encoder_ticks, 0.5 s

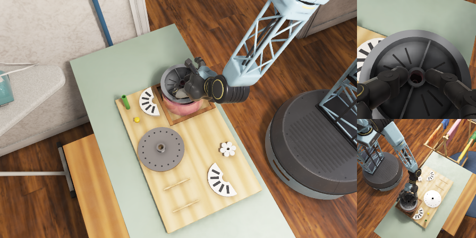R joints 22 49 7 108 86 -43 54, 694 -371 136, 13 -70 -71, -98 -20 2, 22, tips 0 -23 175, 30 94 176, 0 22 178, -30 95 176. Torso joints 560. Camera 990 136 1076, -20 -38 -90, -85 52 -3
2297,2603,2123,3279,3027,1556,2660,22,0,-23,175,30,94,176,0,22,178,-30,95,176,560

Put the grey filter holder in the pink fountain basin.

2302,2618,2128,3264,3045,1561,2656,7,0,-12,172,30,95,176,0,3,171,-30,96,176,560
